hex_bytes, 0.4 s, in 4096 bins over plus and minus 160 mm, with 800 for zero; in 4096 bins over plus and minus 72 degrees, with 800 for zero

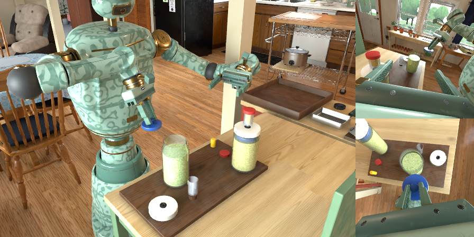R -99 458 857, 36 91 -19, -47 0 -88, 21. L 171 424 1025, -62 21 -76, -78 1 63, 110. Base. Camera 701, -1 47 88, 100 2 0

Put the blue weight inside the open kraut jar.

A4680D932800800800FFF800800800800800800000800800800
